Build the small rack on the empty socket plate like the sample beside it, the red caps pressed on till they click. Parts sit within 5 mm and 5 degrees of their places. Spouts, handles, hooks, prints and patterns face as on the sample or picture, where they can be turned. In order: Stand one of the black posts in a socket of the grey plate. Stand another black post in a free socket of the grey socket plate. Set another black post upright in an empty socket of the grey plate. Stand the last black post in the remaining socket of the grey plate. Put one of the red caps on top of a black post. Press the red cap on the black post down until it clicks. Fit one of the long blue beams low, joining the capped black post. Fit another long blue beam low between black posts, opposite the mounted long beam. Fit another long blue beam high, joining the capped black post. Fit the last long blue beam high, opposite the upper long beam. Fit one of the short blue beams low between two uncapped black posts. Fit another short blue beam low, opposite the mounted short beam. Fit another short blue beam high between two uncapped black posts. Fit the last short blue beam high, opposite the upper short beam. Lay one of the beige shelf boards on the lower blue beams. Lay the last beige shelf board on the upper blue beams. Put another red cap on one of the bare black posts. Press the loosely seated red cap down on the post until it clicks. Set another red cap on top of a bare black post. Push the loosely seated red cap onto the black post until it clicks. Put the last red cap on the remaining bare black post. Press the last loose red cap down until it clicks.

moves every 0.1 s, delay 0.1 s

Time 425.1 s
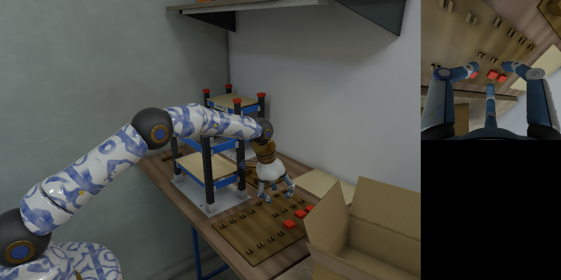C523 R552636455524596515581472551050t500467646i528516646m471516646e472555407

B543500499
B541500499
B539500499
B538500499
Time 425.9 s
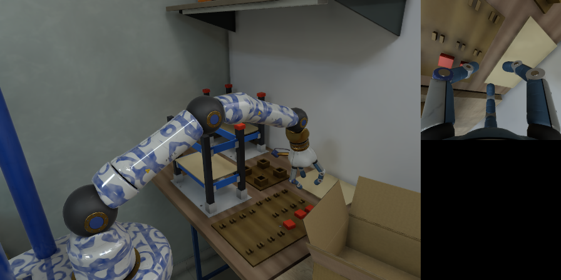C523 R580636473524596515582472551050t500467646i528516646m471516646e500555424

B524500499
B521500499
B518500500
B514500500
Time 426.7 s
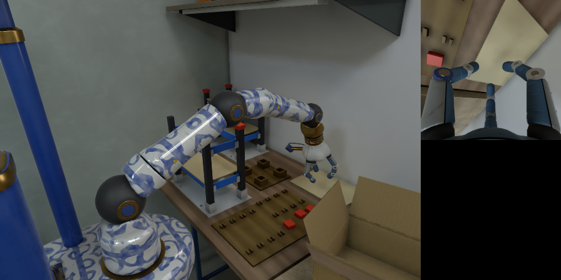C523 R592636480524596515582472551050t500467646i528516646m471516646e510555430

hold
R500503501
R501507503
R502513506
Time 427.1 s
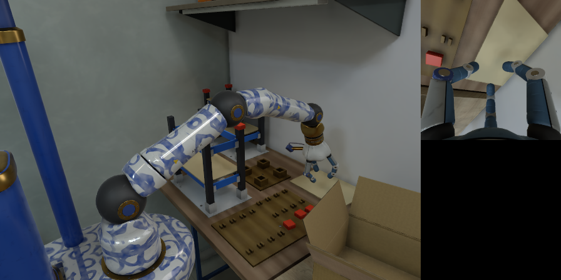C523 R592637480524596515582472551050t500467646i528516646m471516646e511556431

R502516508500499500500
R502514507
R501510505
hold
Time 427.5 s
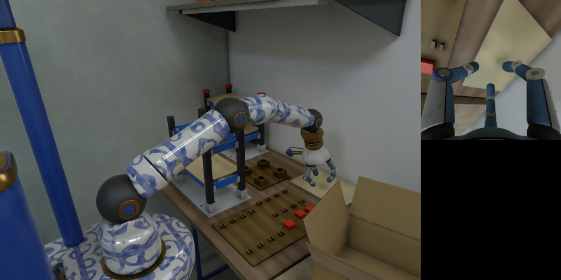C523 R593643483523596515581472551050t500467646i528516646m471516646e512561433

hold
hold
hold
hold
R498505499
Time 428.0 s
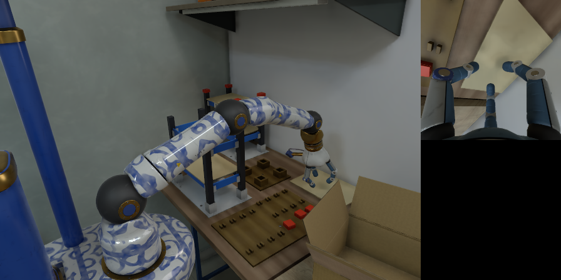C523 R593643483523596515581472551050t500467646i528516646m471516646e512562433

R496511499
R495516499
R494519499500499500500
R496517499
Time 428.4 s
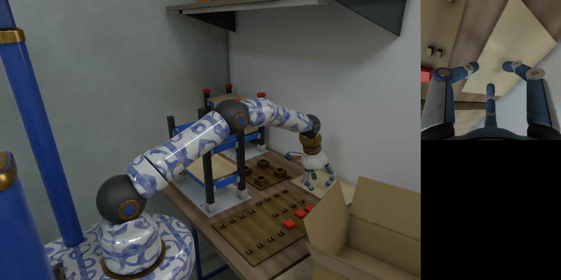C523 R591649483523596515581472551050t500467646i528516646m471516646e512562433

R498513499
R500507499
hold
R500500500
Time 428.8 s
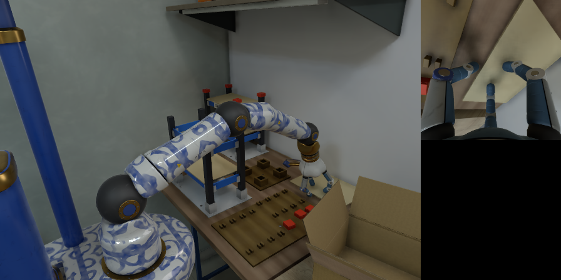C523 R591653483523596515581472552050t500467646i528516646m471516646e513563433

hold
hold
R501499501
R503499502
R504500502
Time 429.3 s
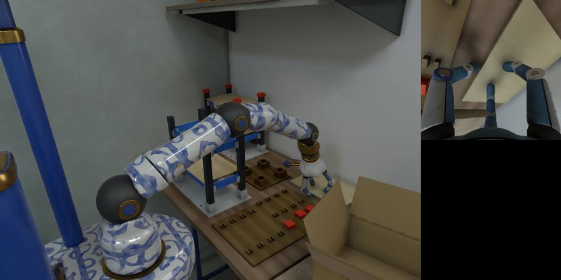C523 R591653484523596515581472552050t500467646i528516646m471516646e513564433

R504500502
R504500503
R505500503
R505500503
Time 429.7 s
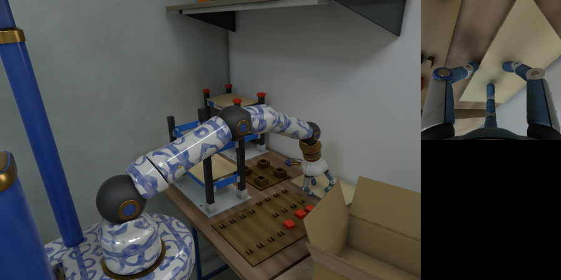C523 R593653485523596515581472552050t500467646i528516646m471516646e514567434

R505499503
R505500503
R504500503t500501500
R504500503t500501501
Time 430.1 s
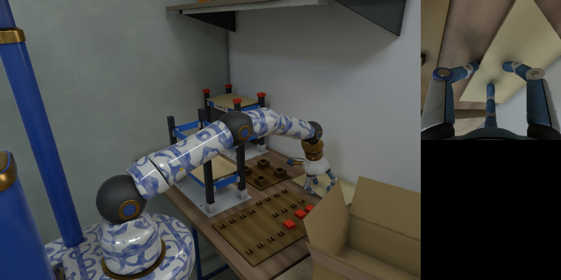C523 R595653486523596515581472552051t500466646i528516646m471516646e515571434

R505500504
R500500500500500500500
Rt500506499
Rt500506499
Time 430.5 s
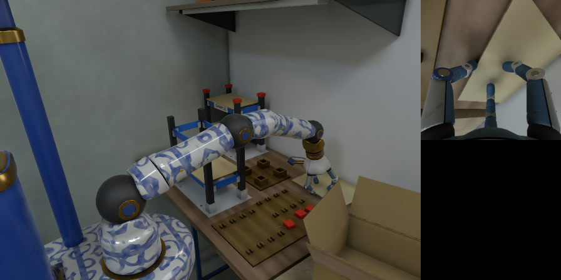C523 R595653486523596515581473552051t500465647i528516646m471516646e515572435

Rt500505499
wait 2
R502501501t500505498
R504501502
R505501504501501499500t500506498
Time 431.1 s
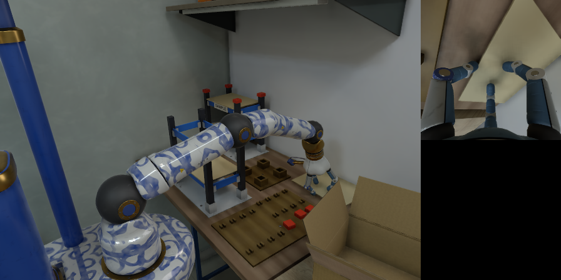C523 R595653486522596515581473552051t500465647i528516646m471516646e515573435

R505498503504501495500
R503494502506500491500t500509498
R501490501509500487500t500511498
R499487500510500485500t500513498
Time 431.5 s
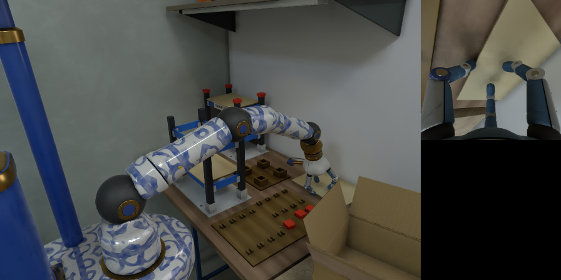C523 R596651486532592521578461549054t500460647i528516646m471516646e512563433

R498485499511500483500t500515497
R498486499512500483500t500516497
R499486499512500483500t500517496
R499487500512500483500t500517496
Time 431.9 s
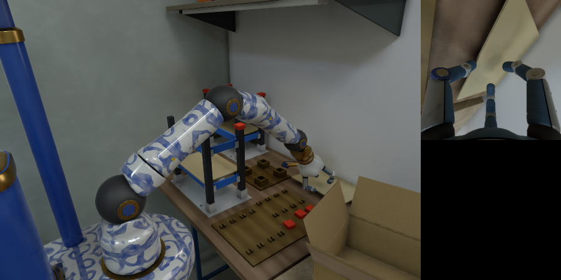C523 R594645485552578534566438542052t500463647i528516646m471516646e507549429

R500487501512500482500t500517496
R501488501512500482500t500515497
R501489502512500482500
R502491502512500482500t500508499
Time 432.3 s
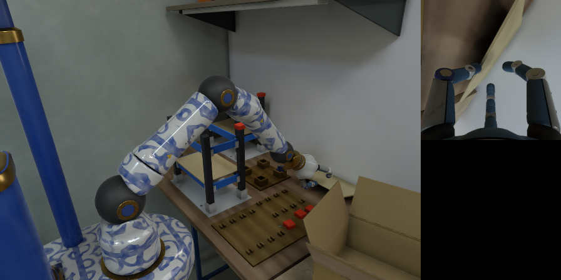C523 R593639484570555545547416529042t500479643i528516646m471516646e505544427

R502492502511500482500t500501501
R501493502511500482500t500496503
R500493501511500483500t500492504
R500492501511500483500t500490504
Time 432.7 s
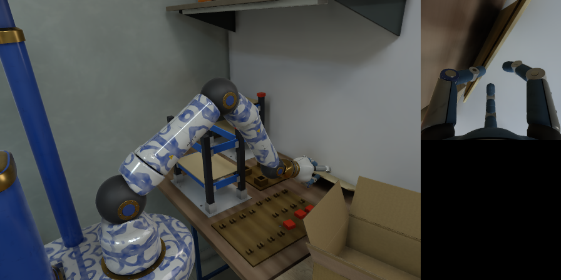C523 R593635484581529551525404516043t500478644i528516646m471516646e506547428

R501494501510500485500t500489503
R501496502508499489500t500489503
R501498502505499494500t500489503
R500499501502500497500t500493501
